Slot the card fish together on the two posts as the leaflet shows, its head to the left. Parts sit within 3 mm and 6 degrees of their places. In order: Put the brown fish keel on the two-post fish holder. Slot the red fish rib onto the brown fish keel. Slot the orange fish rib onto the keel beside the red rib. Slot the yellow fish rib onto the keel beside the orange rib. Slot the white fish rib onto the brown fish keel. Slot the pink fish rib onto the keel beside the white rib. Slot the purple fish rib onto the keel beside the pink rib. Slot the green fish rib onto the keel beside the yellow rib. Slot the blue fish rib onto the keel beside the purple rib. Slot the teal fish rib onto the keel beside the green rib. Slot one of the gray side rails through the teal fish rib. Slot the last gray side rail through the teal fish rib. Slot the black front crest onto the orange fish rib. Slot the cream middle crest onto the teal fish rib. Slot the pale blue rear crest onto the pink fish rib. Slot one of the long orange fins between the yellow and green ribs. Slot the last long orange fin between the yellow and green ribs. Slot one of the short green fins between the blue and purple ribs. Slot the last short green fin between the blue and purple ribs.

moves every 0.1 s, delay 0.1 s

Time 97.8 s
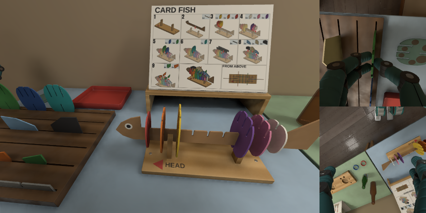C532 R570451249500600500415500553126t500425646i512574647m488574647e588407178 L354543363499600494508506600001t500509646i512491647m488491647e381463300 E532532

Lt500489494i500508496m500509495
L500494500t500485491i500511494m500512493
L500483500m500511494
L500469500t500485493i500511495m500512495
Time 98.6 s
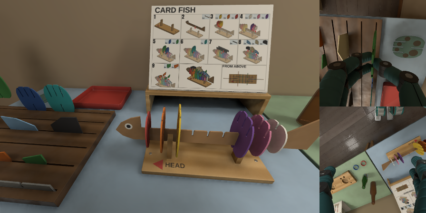C532 R570451249500600500415500553126t500425646i512574647m488574647e588407178 L355522363499600495508505600000t500507645i512493646m488493647e379452295 E532532

L535468489500509500500
L546481486499512499500
L550489485499514499500
L552493485500514499500
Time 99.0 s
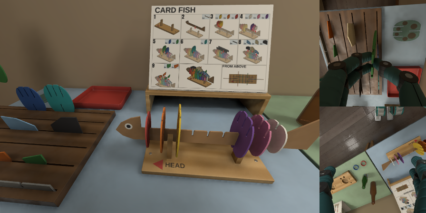C532 R570451249500600500415500553126t500425646i512574647m488574647e588407178 L368510359498600495521505598000t500507645i512493646m488493647e376444288 E532532

L553495484500514499500
L553495484499514499500
L553495484499515499500
L552495484499515500500
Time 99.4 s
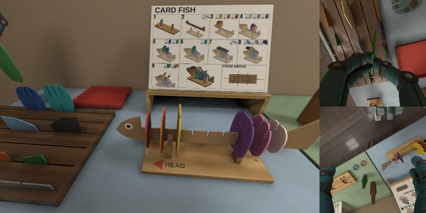C532 R570451249500600500415500553126t500425646i512574647m488574647e588407178 L391507352497600495541505591000t500507645i512493646m488493647e375440283 E532532

L552494484500514500500
L552494484500514499500
L552495485499514499500
L552495485499514499500
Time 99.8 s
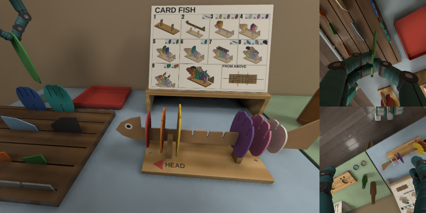C532 R570451249500600500415500553126t500425646i512574647m488574647e588407178 L417504344495600497563506578000t500507645i512493646m488493647e377441286 E532532

L552495485499514499500
L552495484500514500500
L552495484500514500500e519510528
L552495484499515499500e524509529
